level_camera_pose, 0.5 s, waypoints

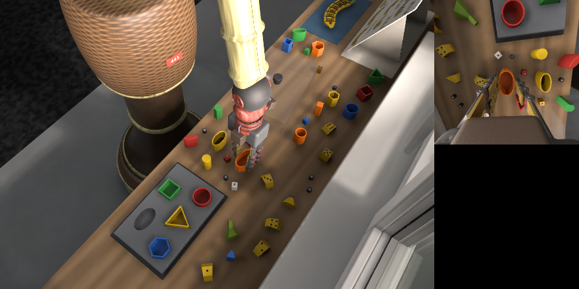R 60 853 478, 0 100 0, -75 0 66, 39. Base. Camera 1684, -2 85 52, 100 2 0
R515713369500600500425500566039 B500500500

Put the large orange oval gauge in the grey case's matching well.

R495704358500600500424500565030
